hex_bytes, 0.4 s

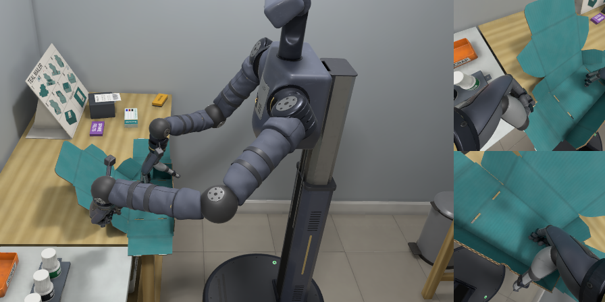R -163 1038 1363, 50 86 6, -86 50 -11, 96, tips 14 -16 121, 21 97 126, 4 98 125, -13 95 122, -28 96 107. L -268 957 1094, 47 76 45, 88 -42 -21, 0, tips 21 -44 81, 17 -46 124, 6 -43 74, -10 -40 66, -23 -39 60. Base. Camera 1880, 4 54 84, 100 -7 0

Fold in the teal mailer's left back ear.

8008008008008008002B17FF83F8047F77DC8058027E97FF8008008008008008006A156AA3D8038DC6F3FFF800800800800800800800800800800800800800800800800800800
